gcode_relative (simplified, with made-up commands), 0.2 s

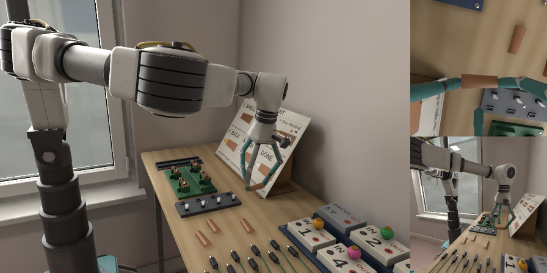R 569 -285 90, -6 12 -99, -95 30 9, 53, tips 0 -34 200, 31 20 200, -25 15 199. Base. Camera 168 -924 492, 34 88 -33, 93 -36 0

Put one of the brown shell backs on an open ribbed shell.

G91 G1 X-12.0 Y27.1 Z1.5 A-1.1 B-0.9 C-15.9 S38.7
